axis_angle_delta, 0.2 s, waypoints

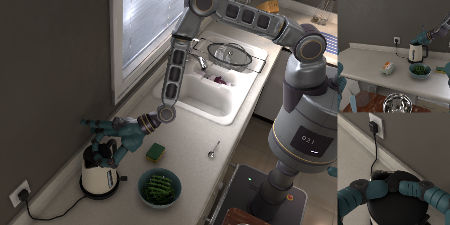R 715 -795 229, 64 -59 -50, -68 -74 1, 17, tips 0 -25 207, 37 156 214, 0 20 209, -37 156 214. L 609 95 478, 36 -93 -7, -93 -36 -5, 202, tips 0 120 232, 37 -117 234, 0 -117 234, -37 -117 234. Camera 1374 -237 1342, -66 -26 -70, -45 89 10

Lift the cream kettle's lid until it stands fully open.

right position: 0.2 0.2 -0.3; rotation: -0.69 -0.72 0.00 2.0; gripper: 0.1; thumb: 0.0 1.6 -0.8; index: 0.0 -0.9 0.7; middle: 0.0 -2.5 -1.5; ring: 0.0 -0.9 0.7
left position: 0.0 0.0 0.0; rotation: -0.87 -0.48 -0.12 0.1
